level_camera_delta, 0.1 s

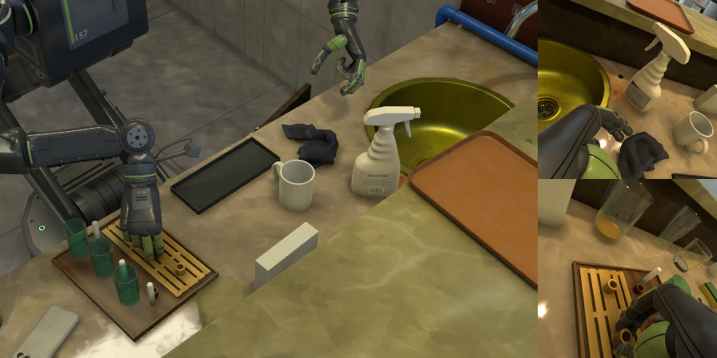R -196 1122 918, 0 100 0, 11 0 -99, 11, tips 15 33 124, 24 59 125, 7 59 125, -10 40 61, -21 40 55. L 162 1011 1311, -57 59 -58, -81 -28 51, 64, tips 15 -7 124, 24 -86 125, 6 -86 125, -10 -40 66, -21 -39 60. Base. Camera 1153, 2 71 70, 100 -2 0

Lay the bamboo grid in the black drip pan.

R500500500500500500489t501513497i499494498m500494498r500501497l500501498 L500500500500500500501t500500500i500500500m500501500r500499500l500500499 B500500500
